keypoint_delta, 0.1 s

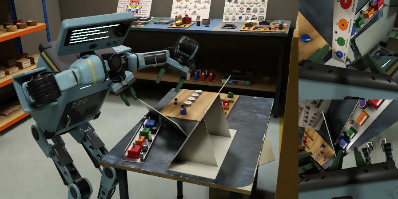R -104 591 1470, 34 91 22, -75 41 -53, 32. L 64 588 1638, -49 84 -24, -75 -55 -36, 110. Base. Camera 776, -1 37 93, 100 4 0

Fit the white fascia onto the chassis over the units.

R531526523515488503516495507 L500500500500500500500500500 B500500500
